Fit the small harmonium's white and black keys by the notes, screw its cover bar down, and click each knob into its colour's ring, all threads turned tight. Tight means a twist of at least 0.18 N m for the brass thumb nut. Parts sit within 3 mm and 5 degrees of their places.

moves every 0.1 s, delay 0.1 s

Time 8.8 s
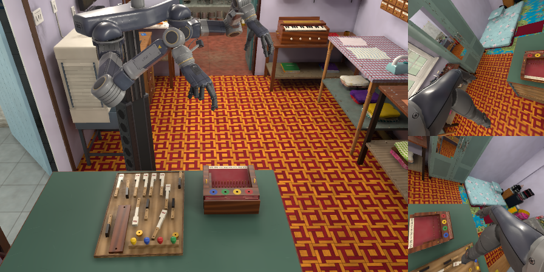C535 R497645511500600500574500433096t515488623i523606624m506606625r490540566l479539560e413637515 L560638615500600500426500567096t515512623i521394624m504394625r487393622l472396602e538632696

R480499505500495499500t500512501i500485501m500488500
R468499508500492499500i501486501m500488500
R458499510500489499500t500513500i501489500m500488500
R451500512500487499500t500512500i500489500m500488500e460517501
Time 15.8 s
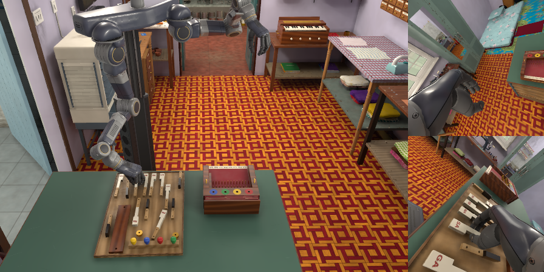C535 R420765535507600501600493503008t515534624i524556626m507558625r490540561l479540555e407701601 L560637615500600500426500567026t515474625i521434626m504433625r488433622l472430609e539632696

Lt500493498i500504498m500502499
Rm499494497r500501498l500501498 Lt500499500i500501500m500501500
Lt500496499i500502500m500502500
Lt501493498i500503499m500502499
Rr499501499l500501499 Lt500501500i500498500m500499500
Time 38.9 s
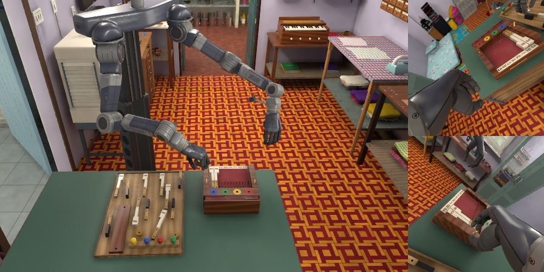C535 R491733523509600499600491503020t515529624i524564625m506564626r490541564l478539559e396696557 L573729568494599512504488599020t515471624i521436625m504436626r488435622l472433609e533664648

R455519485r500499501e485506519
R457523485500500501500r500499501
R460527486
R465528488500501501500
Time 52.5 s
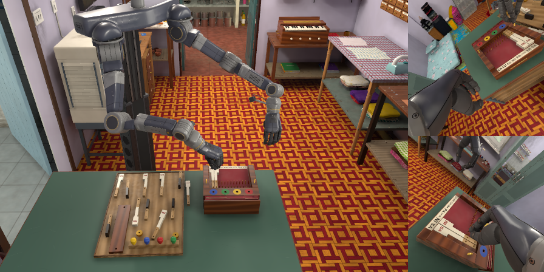C535 R510732524507600500600493500000t515540625i524548625m506550625r490541563l479540558e407690547 L573729568494599512504488599020t515471624i521436625m504436626r488435622l472433609e533664648

R471505498500498500500t500496499i501509501m500506500r500500502l500499501
R462507497500498500500t500492500i502514502m500511500
R456509497500498500500t500491500i501514501m500511500l500500502
R454511497500497500500i499507499r500500501l500500501
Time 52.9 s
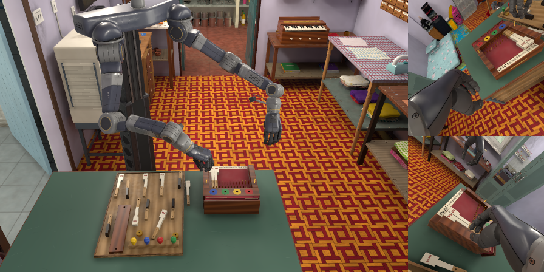C535 R496735523507600500600493502008t515535624i525558627m507558625r490541565l479539559e399694553 L573729568494599512504488599020t515471624i521436625m504436626r488435622l472433609e533664648

R462517498500497501500
R472523498500498501500
R484528499
R493529500
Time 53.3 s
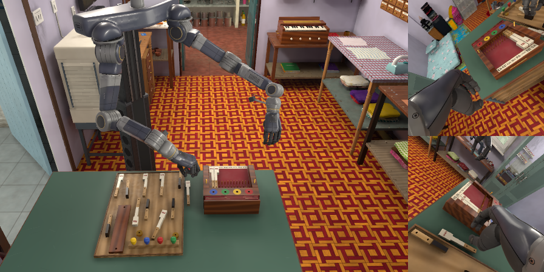C535 R482744523507600500600493505017t515531624i523562625m507563625r490541566l479539560e392699565 L573729568494599512504488599020t515471624i521436625m504436626r488435622l472433609e533664648

R497527500
R498523500
R499516501
R499510501e499498494
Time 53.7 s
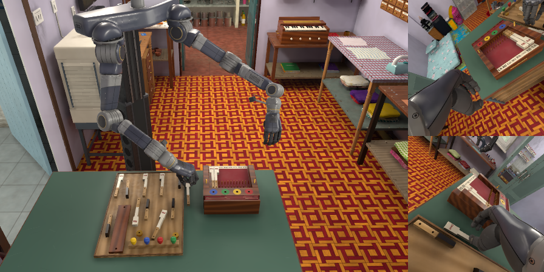C535 R481755523507600500600493505017t515531624i523563625m507563625r490541566l479539560e392699567 L573729568494599512504488599020t515471624i521436625m504436626r488435622l472433609e533664648

R499506501e499498493
R499503500500500500500e501499496
hold
R499500501
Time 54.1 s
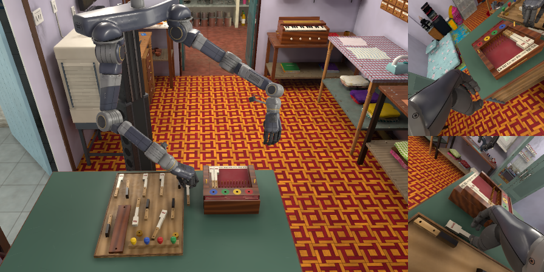C535 R481758522507600500600493506017t515531624i523563625m507563625r490541566l479539560e392699566 L573729568494599512504488599020t515471624i521436625m504436626r488435622l472433609e533664648

hold
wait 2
R501502501
R502505501
R502505501
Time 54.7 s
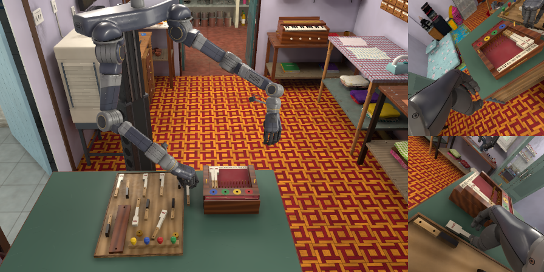C535 R481759523507600501600493505017t515531624i523563625m507563625r490541566l479539560e392699566 L573729568494599512504488599020t515471624i521436625m504436626r488435622l472433609e533664648

R502505501
R501507501
R500509501
R499508501
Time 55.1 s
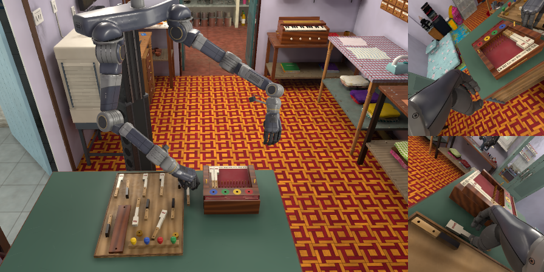C535 R482762523507600501600493506017t515531624i523563625m507563625r490541566l479539560e393699565 L573729568494599512504488599020t515471624i521436625m504436626r488435622l472433609e533664648

R499505501
R501502501
R503500501
R504500501
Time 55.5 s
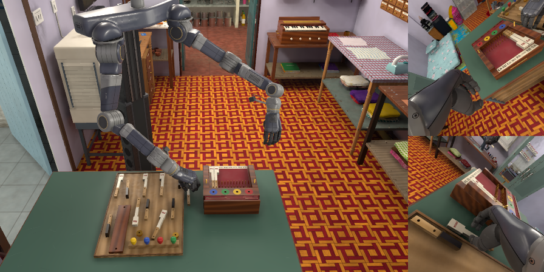C535 R483764523507600501600493506017t515531624i523563625m507563625r490541566l479539560e394699565 L573729568494599512504488599020t515471624i521436625m504436626r488435622l472433609e533664648

R504500501t501501500
hold
R499500501
R498500501
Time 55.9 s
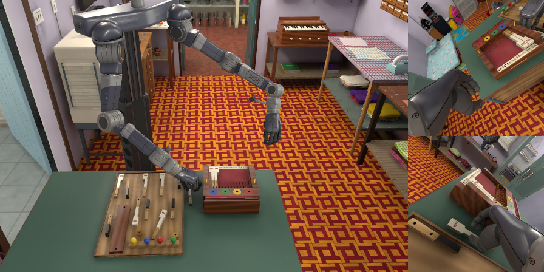C535 R484764523507600500600493506016t515531624i523563625m507563625r490541566l479539560e394698563 L573729568494599512504488599020t515471624i521436625m504436626r488435622l472433609e533664648

hold
hold
Rt500500501
hold
R497499500
